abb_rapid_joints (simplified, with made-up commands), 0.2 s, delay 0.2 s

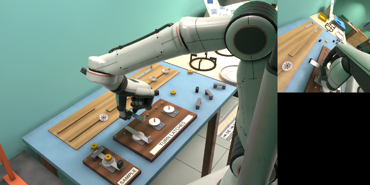R joints -41 5 115 -62 92 96, 465 177 68, 0 1 -100, 35 -94 -1, 2, tips 24 49 155, 26 81 157, 9 64 89, -15 61 79, -31 59 72. Torso joints 359. Base. Camera -288 490 736, 75 -34 -57, -44 -90 -4
MoveAbsJ [-40.6,4.7,114.6,-62.2,92.1,95.7], v10, fine, tool0;
g_MoveTo 2.3;
Set_thumb [24.0,48.6,154.7];
Set_index [25.9,80.8,156.9];
Set_middle [9.4,63.7,89.5];
Set_ring [-14.7,60.9,79.3];
Set_little [-31.2,59.4,71.8];
Set_torso [359.1];
Set_base [0.0,0.0,0.0];

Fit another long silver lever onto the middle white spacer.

MoveAbsJ [-36.0,-3.8,126.0,-62.6,86.5,96.1], v300, fine, tool0;
g_MoveTo 0.0;
Set_thumb [25.3,59.5,149.7];
Set_index [27.7,70.8,151.8];
Set_middle [9.4,63.8,89.5];
Set_ring [-15.0,61.4,79.0];
Set_little [-30.5,59.3,71.7];
Set_base [0.0,-0.1,0.0];
